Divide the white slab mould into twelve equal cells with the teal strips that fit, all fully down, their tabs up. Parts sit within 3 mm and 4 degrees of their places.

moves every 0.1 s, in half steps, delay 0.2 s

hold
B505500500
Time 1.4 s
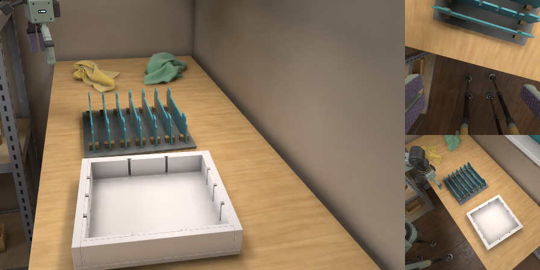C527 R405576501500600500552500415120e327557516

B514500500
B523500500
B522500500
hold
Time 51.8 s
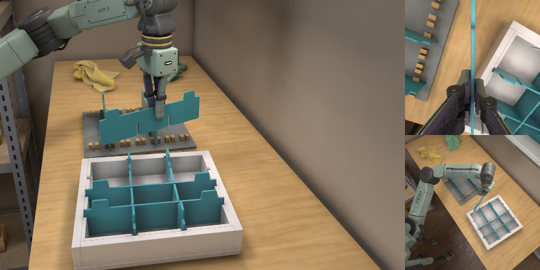C527 R480592459500600500557500417003e407560503

R504502431500538500500e530500473
R506502431500538500500
R505504433500536500500
R505504443500524500500
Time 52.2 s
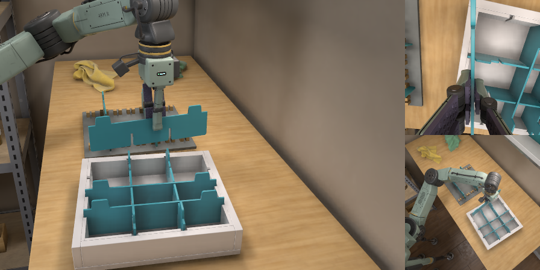C527 R481593445500600500531500405003e413560497

R504502453498512499500
R502500476
hold
hold
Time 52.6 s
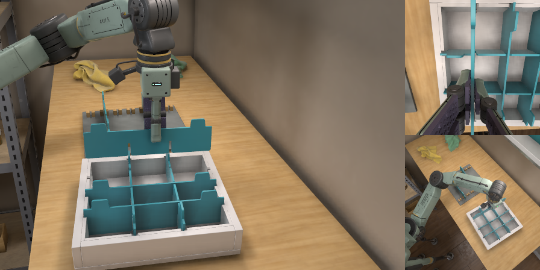C527 R482594435500600500520500402003e418561492

hold
R500522500499500504500
R498542499500500506500e505518503
R500546500500500506500e503518505
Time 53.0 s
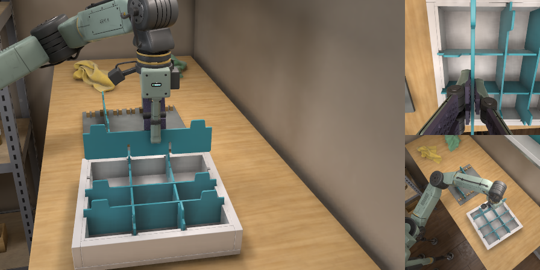C527 R482595435499600499520499402003e418562492

R499536502e500514506
R499526502
R500520500
R504512501
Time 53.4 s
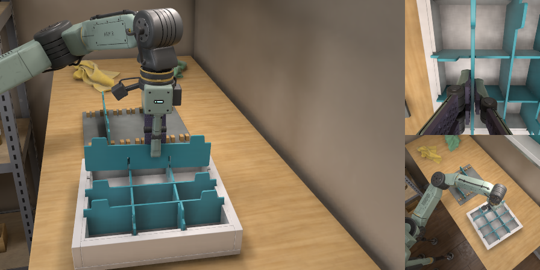C527 R482603435497600500520500402003e418566494

R506508502
R504508501501500498500
R500512500501500496500
R498522499502500494500
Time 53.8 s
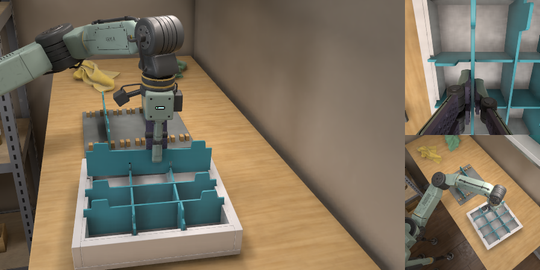C527 R482605436497600500520500402003e419567494

R496532499
R498538499501500498500
R498538499
R500530500e498510508
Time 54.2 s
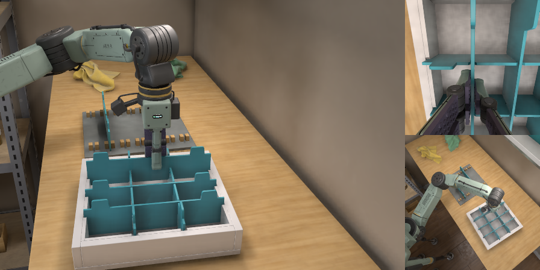C527 R482611435500600500520500402003e418570496

R500518500e497504505
R500508500e497502503
hold
hold
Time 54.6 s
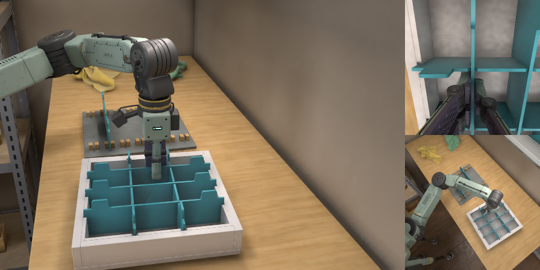C527 R482616435500600500520500402003e418571497

R500502500500500500518
hold
hold
hold
hold
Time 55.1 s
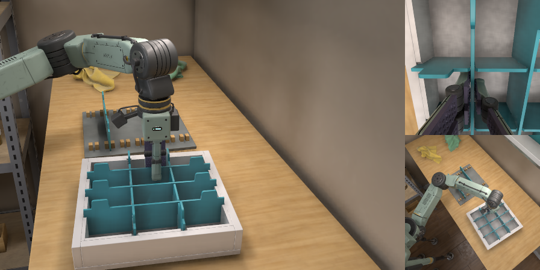C527 R482616435500600500520500402013e418571497

hold
R500496500
R500478500
R500454500
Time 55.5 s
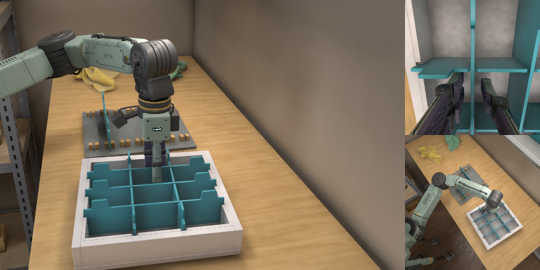C527 R482616435500600500520500402024e418571497

R500428500
R498414499500500500536e496456482
R488412497e492452483
R478412496e487454488
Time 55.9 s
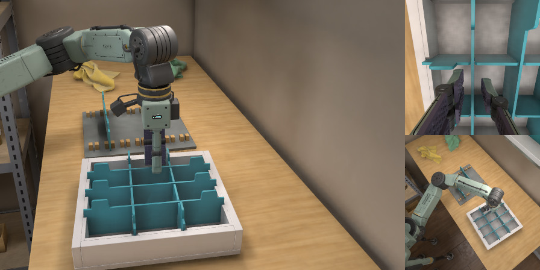C527 R482605435500600500520500402024e418566495

R460422494e480460497
R448430495
R452454494
R464470495
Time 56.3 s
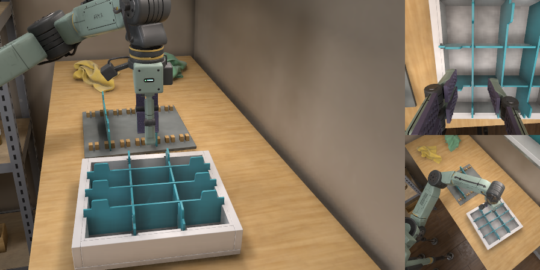C527 R476588434500600500520500402051e414557494

R480488497
hold
hold
hold
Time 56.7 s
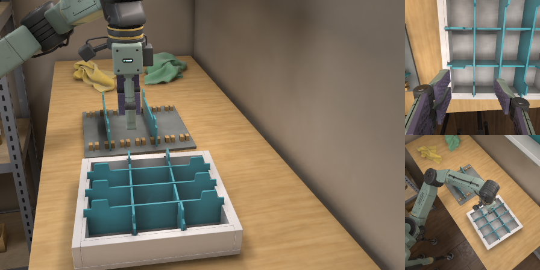C527 R469582434501600500520500402060e412555495

hold
hold
hold
hold
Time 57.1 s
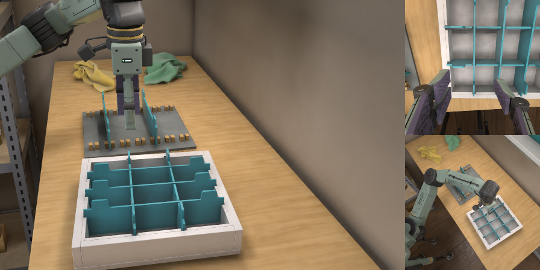C527 R469582434500600500520500402060e412555495

hold
hold
hold
hold
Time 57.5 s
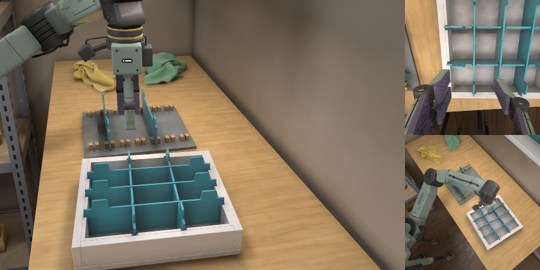C527 R469582434500600500520500402060e412555495

hold
hold
hold
hold
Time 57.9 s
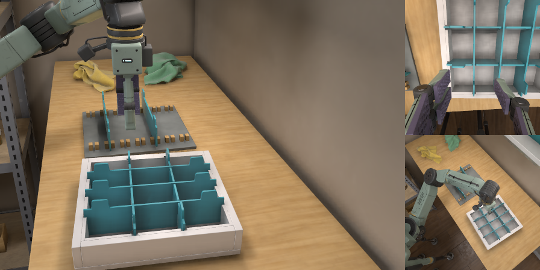C527 R469582434500600500520500402060e412555495

done
